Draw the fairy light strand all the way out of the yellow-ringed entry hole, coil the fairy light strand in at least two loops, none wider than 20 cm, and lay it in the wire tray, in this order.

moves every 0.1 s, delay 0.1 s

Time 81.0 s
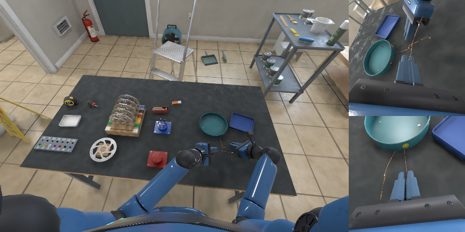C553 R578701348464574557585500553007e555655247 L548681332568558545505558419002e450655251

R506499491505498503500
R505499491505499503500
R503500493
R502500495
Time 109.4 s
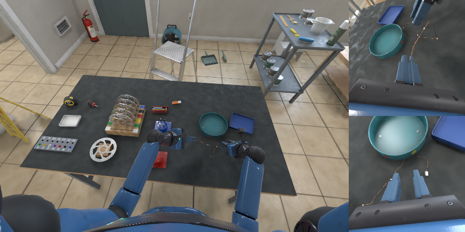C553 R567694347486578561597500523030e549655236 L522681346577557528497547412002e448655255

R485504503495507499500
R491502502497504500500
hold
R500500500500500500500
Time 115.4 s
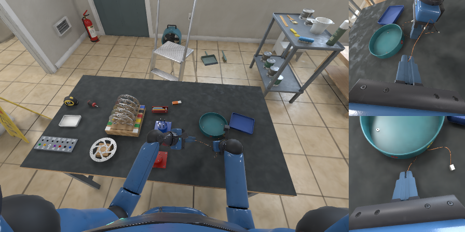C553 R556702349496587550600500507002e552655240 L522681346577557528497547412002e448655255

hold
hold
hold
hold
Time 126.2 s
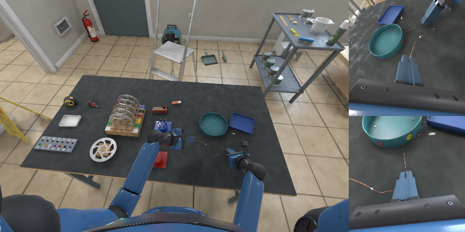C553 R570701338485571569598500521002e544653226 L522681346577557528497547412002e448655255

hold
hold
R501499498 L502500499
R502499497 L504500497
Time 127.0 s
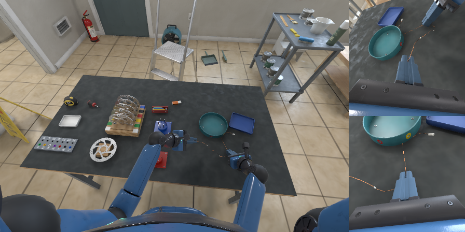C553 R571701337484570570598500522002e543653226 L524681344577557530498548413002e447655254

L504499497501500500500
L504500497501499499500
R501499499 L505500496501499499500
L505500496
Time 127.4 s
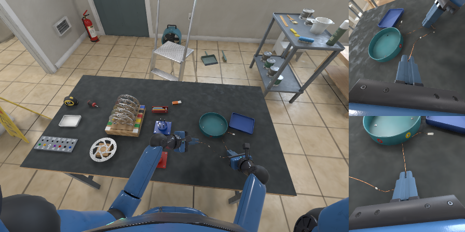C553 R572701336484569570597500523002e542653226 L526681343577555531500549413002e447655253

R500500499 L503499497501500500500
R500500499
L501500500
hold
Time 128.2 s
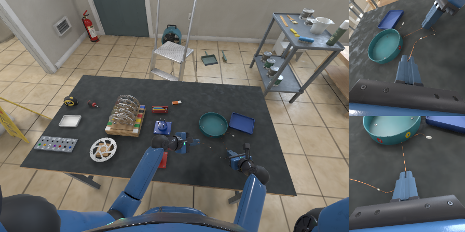C553 R572701336484569570597500523002e542653226 L528681342577555532500550414002e447655252

hold
hold
hold
hold
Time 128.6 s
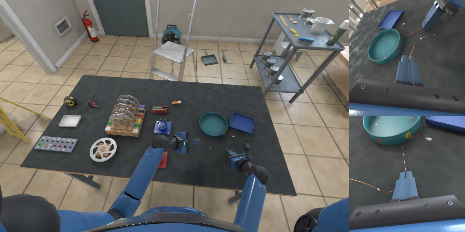C553 R572701336484569570597500523002e542653226 L528681342577555532500550414002e447655252

hold
hold
hold
hold
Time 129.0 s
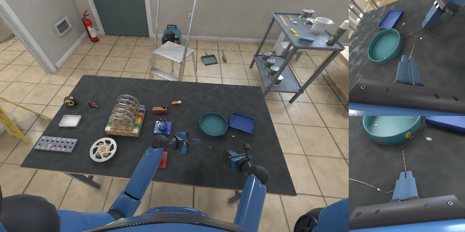C553 R572701336484569570597500523002e542653226 L528681342577555532500550414002e447655252

hold
hold
hold
hold
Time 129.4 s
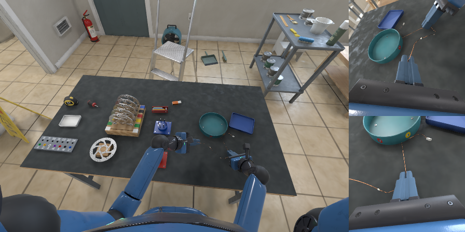C553 R572701336484569570597500523002e542653226 L528681342577555532500550414002e447655252

hold
hold
hold
hold
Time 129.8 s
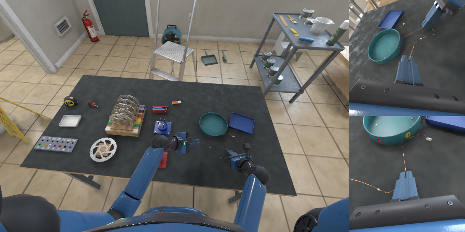C553 R572701336484569570597500523002e542653226 L528681342577555532500550414002e447655252

hold
hold
hold
hold
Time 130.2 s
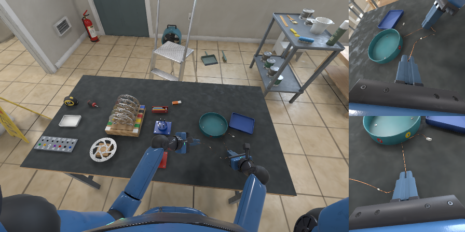C553 R572701336484569570597500523002e542653226 L528681342577555532500550414002e447655252

hold
hold
hold
hold
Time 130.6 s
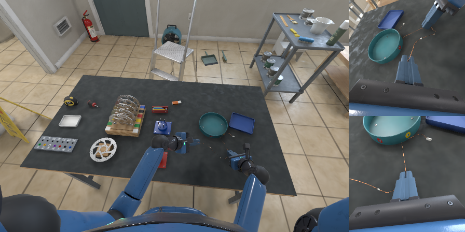C553 R572701336484569570597500523002e542653226 L528681342577555532500550414002e447655252

hold
hold
hold
hold
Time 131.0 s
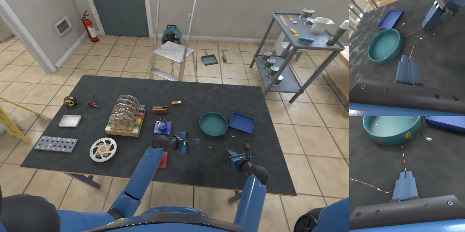C553 R572701336484569570597500523002e542653226 L528681342577555532500550414002e447655252

hold
hold
hold
hold
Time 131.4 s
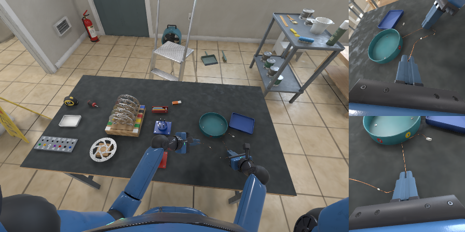C553 R572701336484569570597500523002e542653226 L528681342577555532500550414002e447655252

hold
hold
hold
hold
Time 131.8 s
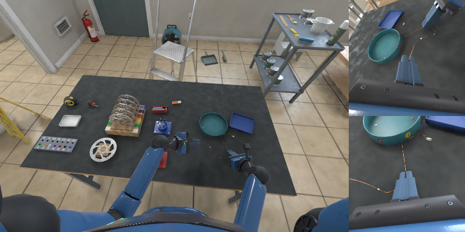C553 R572701336484569570597500523002e542653226 L528681342577555532500550414002e447655252

hold
hold
hold
hold
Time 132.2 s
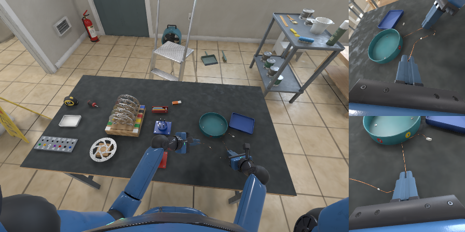C553 R572701336484569570597500523002e542653226 L528681342577555532500550414002e447655252

hold
hold
hold
hold
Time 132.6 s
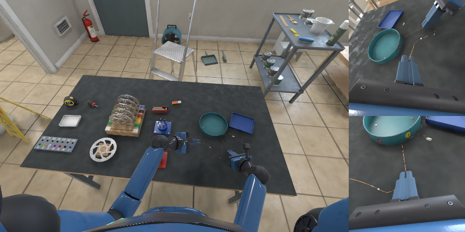C553 R572701336484569570597500523002e542653226 L528681342577555532500550414002e447655252

hold
hold
hold
hold
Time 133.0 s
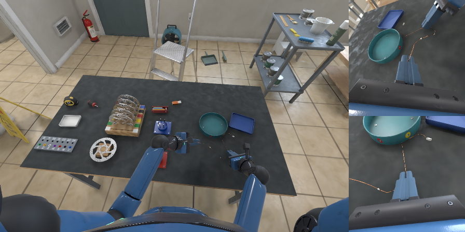C553 R572701336484569570597500523002e542653226 L528681342577555532500550414002e447655252

hold
hold
hold
hold
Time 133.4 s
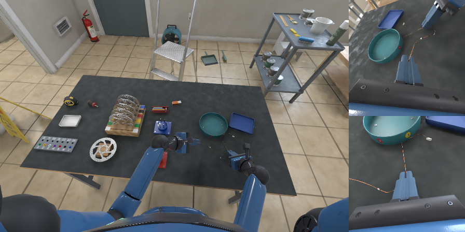C553 R572701336484569570597500523002e542653226 L528681342577555532500550414002e447655252

hold
hold
hold
hold
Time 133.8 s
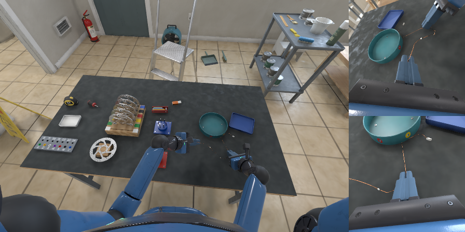C553 R572701336484569570597500523002e542653226 L528681342577555532500550414002e447655252

R500500500500500500522
hold
hold
hold
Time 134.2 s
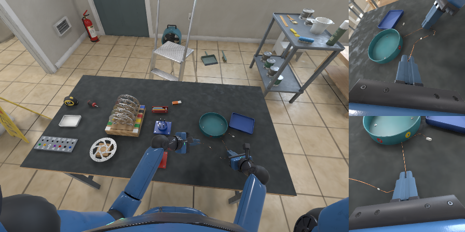C553 R572701336484569570597500523002e542653226 L528681342577555532500550414002e447655252

hold
hold
hold
hold
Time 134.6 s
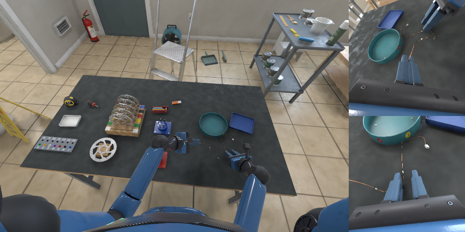C553 R572701336484569570597500523024e542653226 L528681342577555532500550414002e447655252

R500499500
R501490502
R503479507
R503478511498495499500
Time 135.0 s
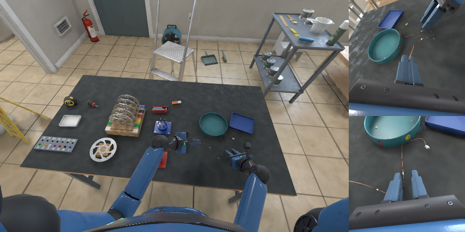C553 R572699337484569570597500523024e542653226 L528681342577555532500550414002e447655252

R502484514495489497500
R501491516493486495500
R501496517492485495500
R501498517492485495500
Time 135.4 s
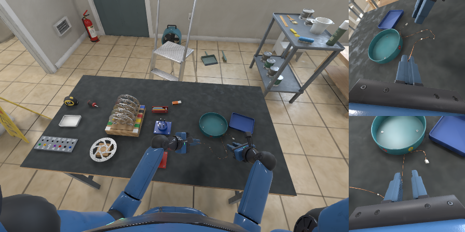C553 R573692343477576561592497538024e548655235 L528681342577555532500550414002e447655252

R502498517492485495500
R502498516492485495500 L500499499
R501497516492485495500
R502498516492485495500
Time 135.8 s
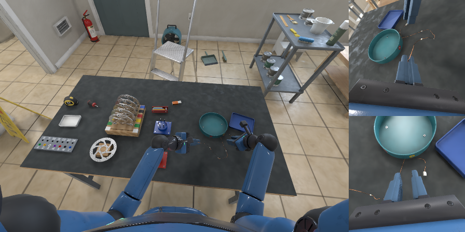C553 R573691351471584546581496559024e556655251 L528681342577555532500550414002e447655252

R502498516492485495500
R502498516492485495500
R502497516492485495500
R502497511495490496500
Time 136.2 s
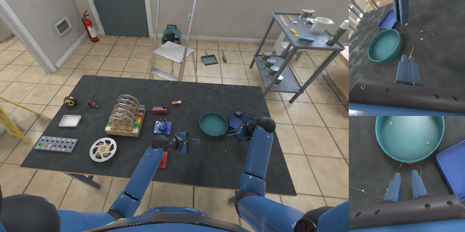C553 R574691357469590530567498574024e562652267 L528681342577555532500550414002e447655252

R501498504498496498500
hold
hold
hold
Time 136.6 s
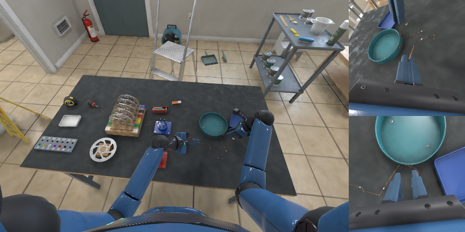C553 R575690360470593523560500580024e564650273 L528681342577555532500550414002e447655252

hold
hold
hold
hold
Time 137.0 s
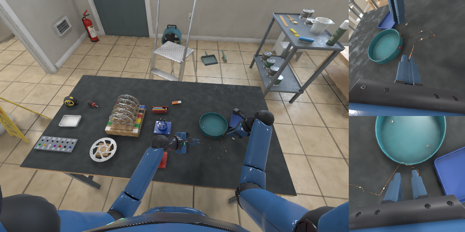C553 R575690360470593523560500580024e564650273 L528681342577555532500550414002e447655252

hold
hold
hold
hold
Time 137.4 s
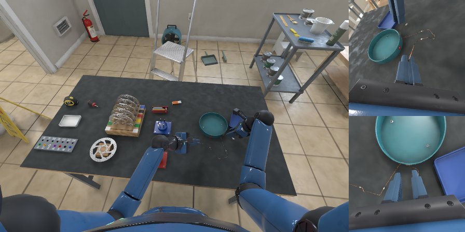C553 R575690360470593523560500580024e564650273 L528681342577555532500550414002e447655252

hold
hold
hold
hold
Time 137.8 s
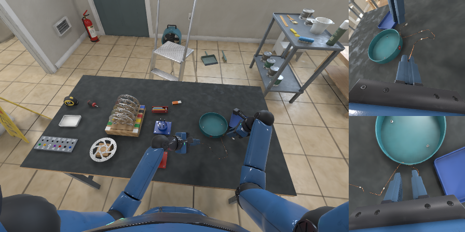C553 R575690360470593523560500580024e564650273 L528681342577555532500550414002e447655252

hold
hold
hold
hold
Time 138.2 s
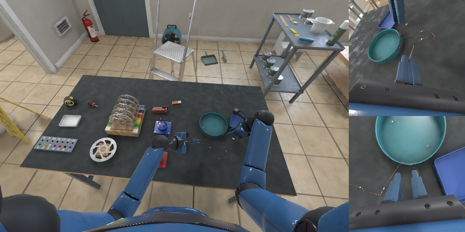C553 R575690360470593523560500580024e564650273 L528681342577555532500550414002e447655252

hold
hold
hold
hold
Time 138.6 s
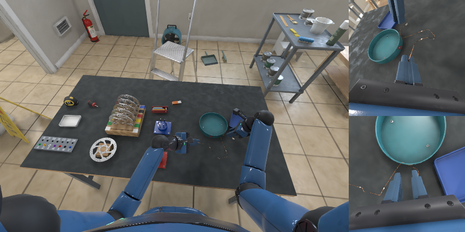C553 R575690360470593523560500580024e564650273 L528681342577555532500550414002e447655252

hold
hold
hold
hold
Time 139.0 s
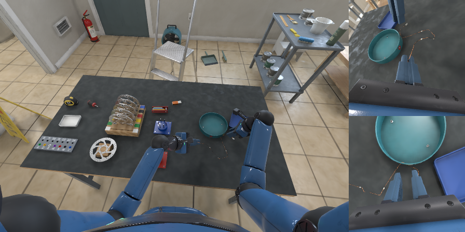C553 R575690360470593523560500580024e564650273 L528681342577555532500550414002e447655252

hold
hold
hold
hold
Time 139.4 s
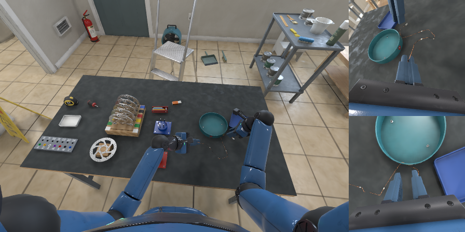C553 R575690360470593523560500580024e564650273 L528681342577555532500550414002e447655252

hold
hold
hold
hold
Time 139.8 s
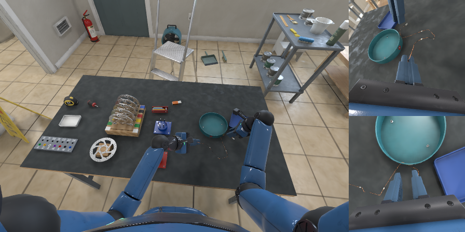C553 R575690360470593523560500580024e564650273 L528681342577555532500550414002e447655252

hold
hold
hold
hold
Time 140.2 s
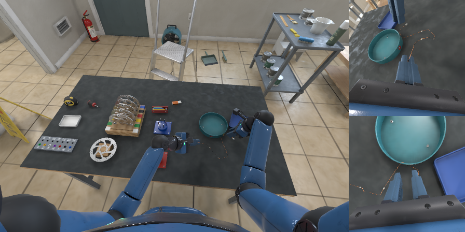C553 R575690360470593523560500580024e564650273 L528681342577555532500550414002e447655252

hold
hold
hold
hold
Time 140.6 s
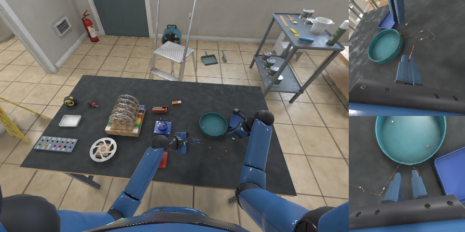C553 R575690360470593523560500580024e564650273 L528681342577555532500550414002e447655252

hold
hold
hold
hold
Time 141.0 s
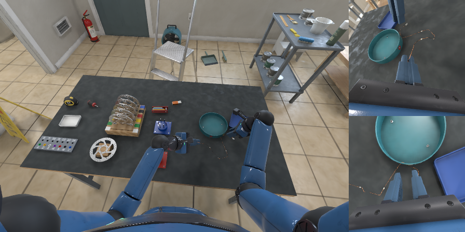C553 R575690360470593523560500580024e564650273 L528681342577555532500550414002e447655252

hold
hold
hold
hold
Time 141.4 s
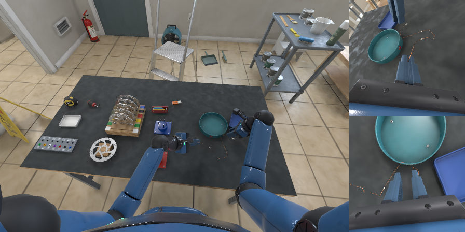C553 R575690360470593523560500580024e564650273 L528681342577555532500550414002e447655252

hold
hold
hold
R503502500503506502500
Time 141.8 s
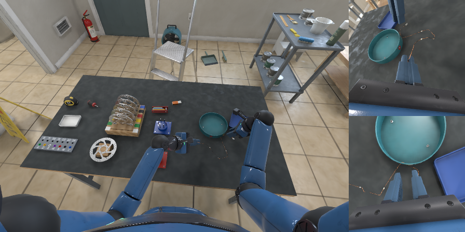C553 R575690360470593523560500580024e564650273 L528681342577555532500550414002e447655252

R506505500505512505500
R507505499506515505500
R508504499506515505500
R508505499506515505500
